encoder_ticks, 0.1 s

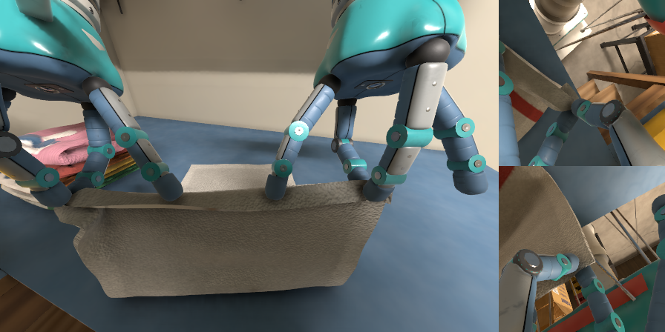R joints 87 36 -75 109 119 -91 -97, 277 -76 173, -48 -7 -88, -87 -11 48, 0, tips 0 -13 121, 76 0 121, 0 0 123, -76 0 122. L joints 76 56 -69 127 -62 87 -87, 244 160 172, -49 -6 -87, -87 -11 49, 0, tips 0 -3 120, 84 0 118, 0 -14 121, -84 0 118. Torso joints 437. Base. Head 6 31. Camera 166 9 252, 85 9 -52, 10 -99 0
3038,2456,1189,3291,3397,1017,940,0,0,-13,121,76,0,121,0,0,123,-76,0,122,2915,2681,1265,3497,1338,3042,1058,0,0,-3,120,84,0,118,0,-14,121,-84,0,118,437,0,0,2048,2114,2406

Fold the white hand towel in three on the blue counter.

3016,2441,1175,3259,3379,1016,914,0,0,9,105,76,0,121,0,-35,88,-75,0,122,2889,2673,1250,3470,1313,3039,1031,0,0,-23,102,84,0,119,0,18,96,-84,0,119,437,0,0,2048,2114,2406
